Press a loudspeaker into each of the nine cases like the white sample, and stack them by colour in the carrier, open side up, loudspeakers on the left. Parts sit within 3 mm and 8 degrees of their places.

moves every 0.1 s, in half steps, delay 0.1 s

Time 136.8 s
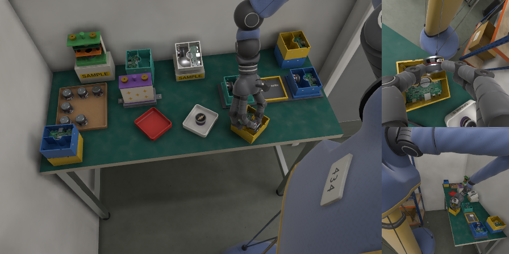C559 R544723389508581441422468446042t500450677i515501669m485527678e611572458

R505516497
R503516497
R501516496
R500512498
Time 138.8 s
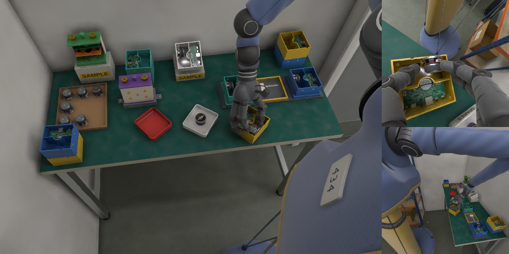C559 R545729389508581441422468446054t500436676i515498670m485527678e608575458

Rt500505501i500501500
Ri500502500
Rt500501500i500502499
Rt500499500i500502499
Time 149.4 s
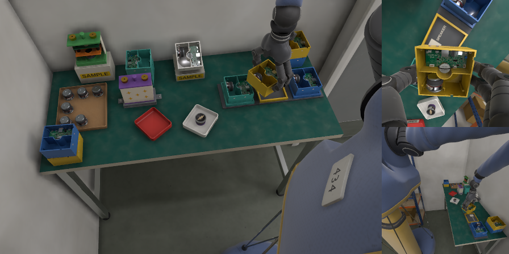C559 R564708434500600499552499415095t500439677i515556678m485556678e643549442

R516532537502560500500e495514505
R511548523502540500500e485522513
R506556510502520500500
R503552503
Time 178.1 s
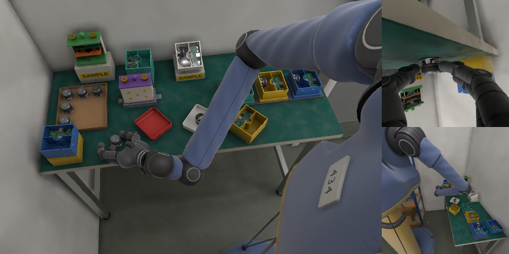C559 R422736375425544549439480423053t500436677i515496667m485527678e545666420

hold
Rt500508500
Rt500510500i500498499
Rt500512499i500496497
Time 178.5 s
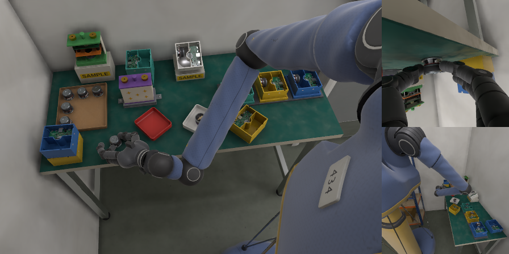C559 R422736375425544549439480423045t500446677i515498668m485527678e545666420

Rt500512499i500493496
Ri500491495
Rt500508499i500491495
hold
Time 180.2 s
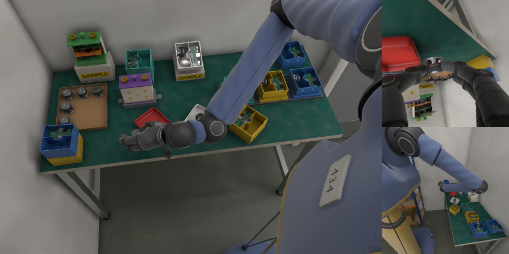C559 R445726378434567534437475426041t500450676i515501670m485527678e571643442

R553490502484496488500
R551490504484496488500
R554490505483496486500
R562488506479496483500
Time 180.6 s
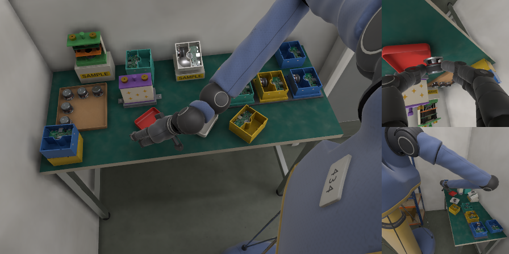C559 R455723379439575525437472428041t500450676i515501670m485527678e581630449

R570486510477496482500
R577484512476496480500
R591482513471496475500
R602480514468496472500
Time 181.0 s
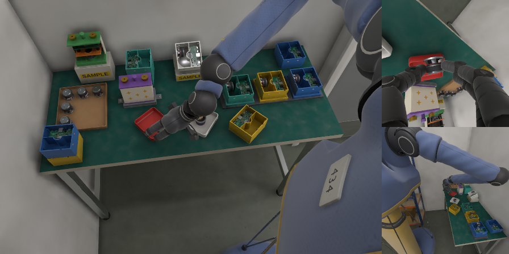C559 R469721381447584512435469430041t500450676i515501670m485527678e588614455

R607482515468496472500
R605482515468496472500
R605480515466494471500
R605480515466494471500
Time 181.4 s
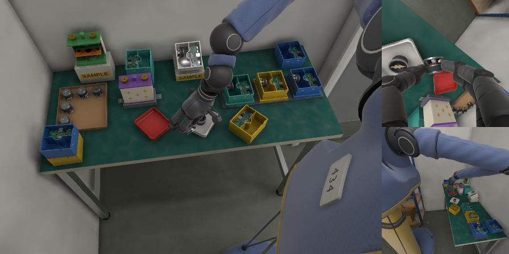C559 R491718384464593491431467435041t500450676i515501670m485527678e598591459

R605480515466494471500
R605482515468494472500
R605482515468496472500
R604484514468496472500
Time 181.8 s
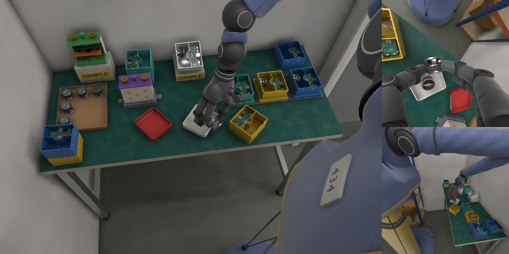C559 R513714387483593468427466440041t500450676i515501670m485527678e606572459

R601486516467496474500
R591494513471496477500
R574508509476496480500
R552522506483496486500
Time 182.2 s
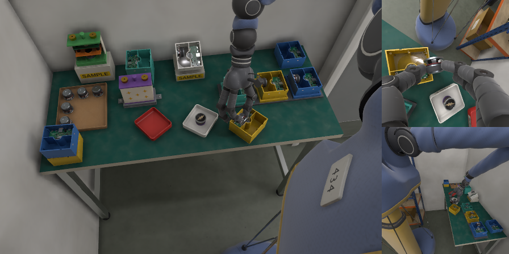C559 R534712390500586448423467446041t500450676i515501670m485527678e610561458

R528530503490498491500
R515530499
R505520497
R503510497
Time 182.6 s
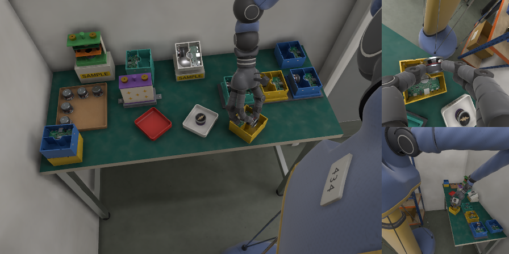C559 R542717391506581441421468447041t500450676i515501670m485527678e608565458

hold
hold
R500498498
hold
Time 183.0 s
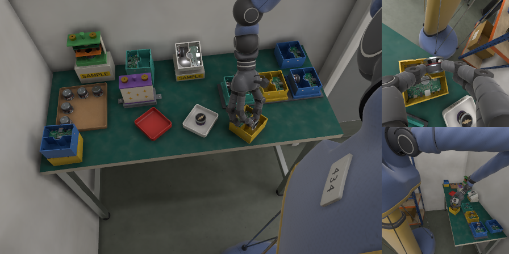C559 R542719391507581441421468447041t500450676i515501670m485527678e608567458

hold
hold
R503498495
R506504493500502502500
R508512492
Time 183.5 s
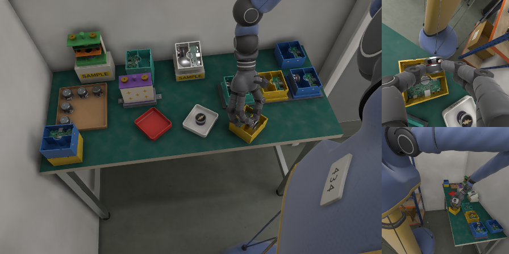C559 R542719390506581441421468447041t500450676i515501670m485527678e608567458

R508516494
R506518493
R505520495
R503520495
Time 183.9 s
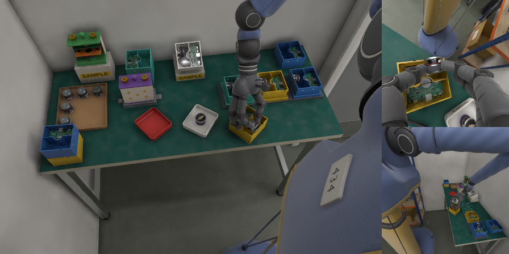C559 R543723390505580441421467448041t500450676i515501670m485527678e608569458

R503518495
R503516497500500500500
R502512499
R500508498
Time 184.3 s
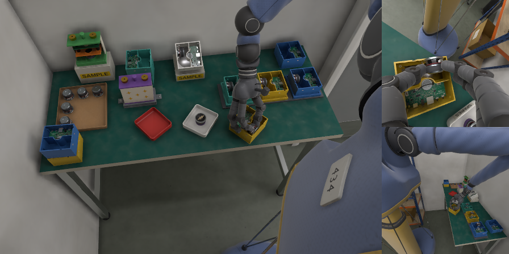C559 R543728389505580441421467448041t500450676i515501670m485527678e607572459

hold
hold
hold
R503492497
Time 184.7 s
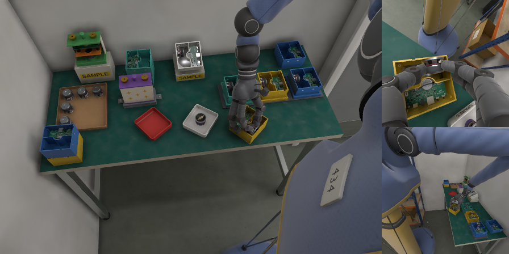C559 R543728389506580441421467448041t500451676i515501670m485527678e607573459

R503482497
R500464498501500504500
R499454498505502505500
R500454500506502508500
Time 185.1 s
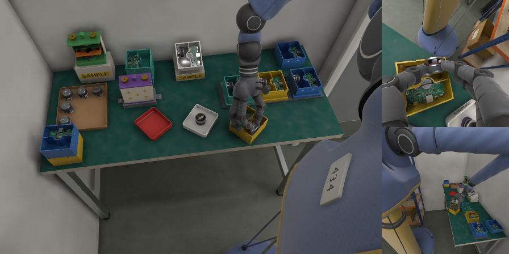C559 R543724390504581441421466448041t500451676i515501670m485527678e607570459

R500464498506502508500
R500478500505502505500
R502492500503502505500
hold
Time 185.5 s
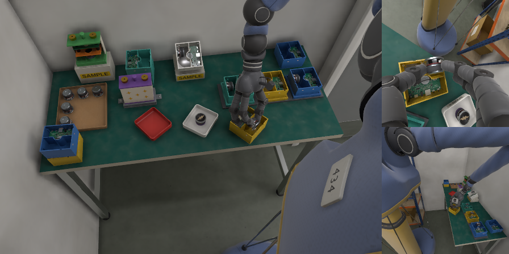C559 R543718390500583445422465448041t500451676i515501670m485527678e610560458

hold
hold
R499494498497498497500
R499492498493496494500
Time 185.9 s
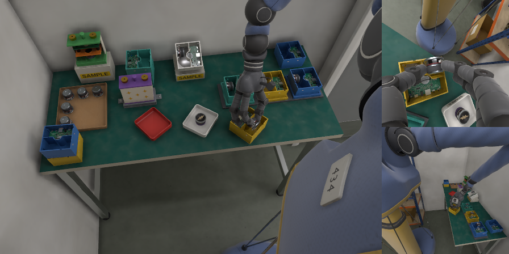C559 R543718390499583445422465448041t500451676i515501670m485527678e610559458

R499494498490494491500
R500498498488494489500
R500500498492494492500
R500502498495496495500
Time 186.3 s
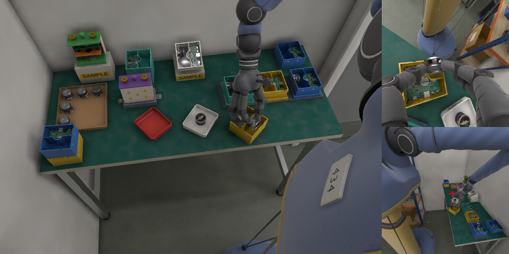C559 R543717390506579439422466447041t500451676i515501670m485527678e609564458

hold
hold
R501496496
hold
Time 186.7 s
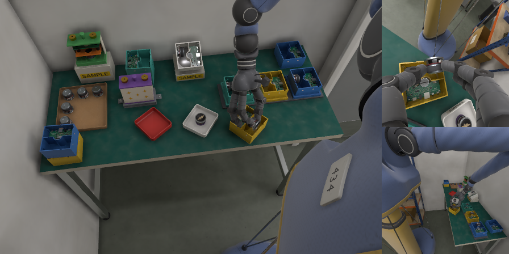C559 R543718390508578438422466447041t500451676i515501670m485527678e608567458

hold
R502500499
R503504497
R503512497
R503518497
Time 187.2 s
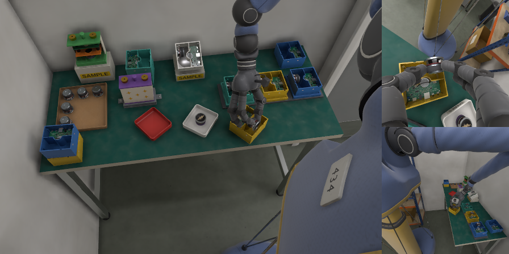C559 R543719390508578438422466447041t500451676i515501670m485527678e608568458

R503520495
R506518493
R506516493
R505516495
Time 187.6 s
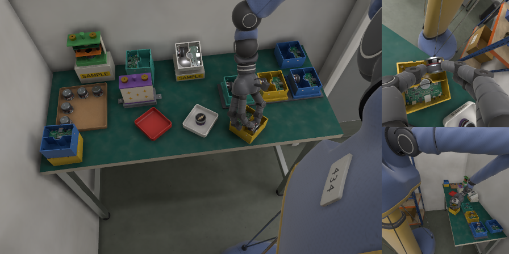C559 R544723389508578438422466447041t500451676i515501670m485527678e607571459

R503516497
R501516496
R500512498
R502506499
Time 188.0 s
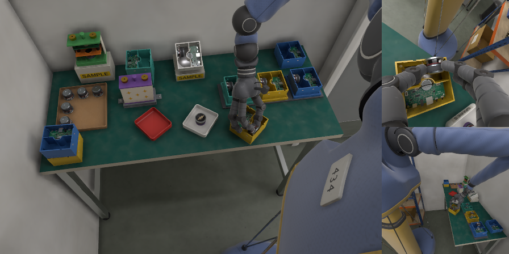C559 R544727389508578438422466447041t500451676i515501670m485527678e606574459

R502502499
hold
hold
hold
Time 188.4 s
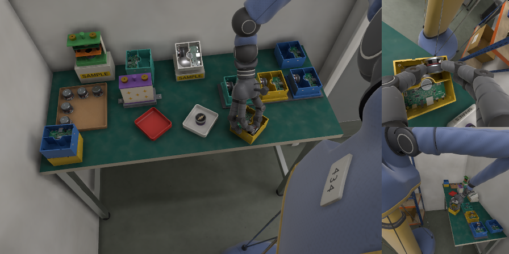C559 R544728389508578438422466447041t500451676i515501670m485527678e606575459

Rt500487500i500499501
Ri500497501
Rt500487499i500496500
Rt500492499i500496500
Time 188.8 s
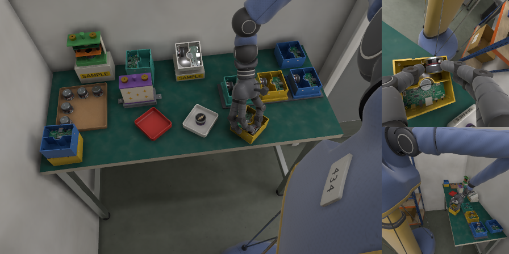C559 R544728389508578438422466447049t500442676i515500671m485527678e606575459

Rt500498500
Rt500502501i500499499
Rt500504501i500501499
Ri500505500
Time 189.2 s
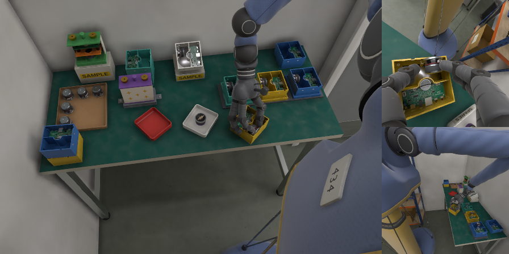C559 R544728389508578438422466447053t500437676i515498671m485527678e606575459

Rt500501500i500504500
Rt500499500i500501500
hold
hold
R500486498
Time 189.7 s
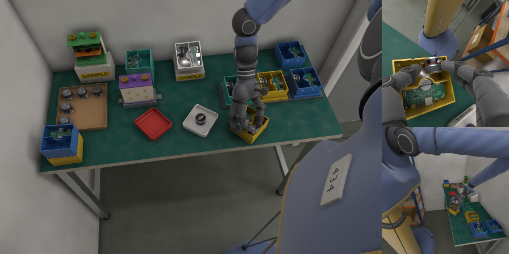C559 R544728389508578438422466447053t500439676i515501670m485527678e606575459

R500474498
R502460499501494504500
R505452497502486511500
R506452499503472521500
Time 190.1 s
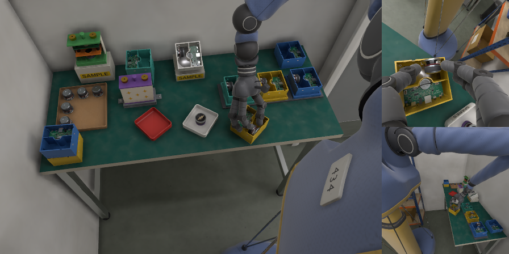C559 R544724389508578438423465446053t500438677i515500670m485527678e607571459

R510462502507458532500
R513478505508442543500e515464495
R515490506511430548500
R517496508513424548500
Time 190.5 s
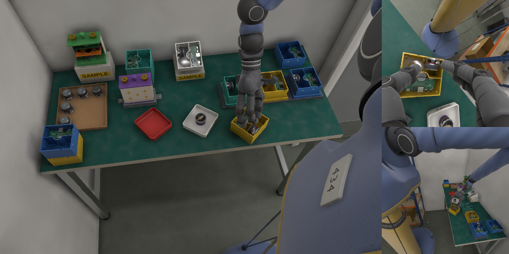C559 R546716390508582444452454426053t500438676i515500670m485527678e609562458

R519498507514422546500
R518498504512420544500
R517498506513418542500
R517498506515416541500
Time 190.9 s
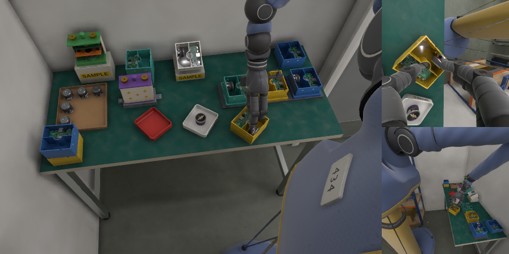C559 R549717392506589455516455412053t500438676i515500670m485527678e611557457

R519498507516414537500
R517498506515414532500
R515498508515412530500
R517498506516412528500
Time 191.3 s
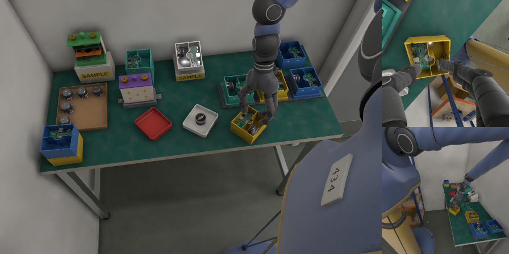C559 R553717395505595468575475438053t500438676i515500670m485527678e611552456

R519498505517412525500
R518498504515410522500
R517500506516410518500e507498497
R517500506517410514500e504500499
